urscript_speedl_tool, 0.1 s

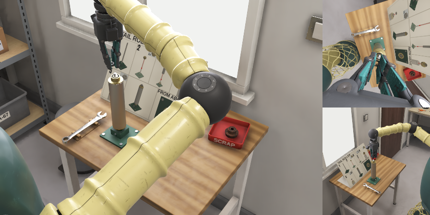R -157 633 1045, 0 100 -1, 93 0 37, 12. Camera 962, 0 62 78, 100 -1 0

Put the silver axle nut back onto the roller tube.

speedl(in_tool([0.002, 0.024, 0.052, -0.01, -0.02, -0.04]), a=5)
rq_move(255)
